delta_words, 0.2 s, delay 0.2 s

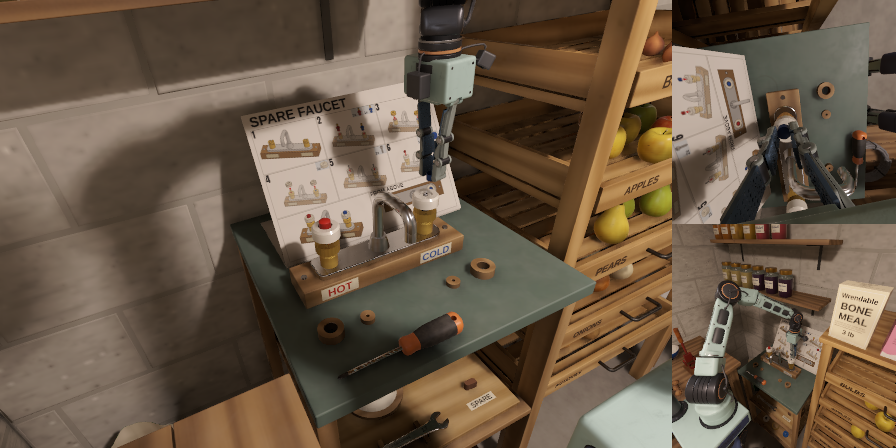R 146 297 633, 0 100 1, 53 1 -85, 18. Base. Camera 474, -4 54 84, 100 8 0

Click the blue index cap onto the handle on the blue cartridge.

R left 9 down 8 near 6 close 18 B500500500
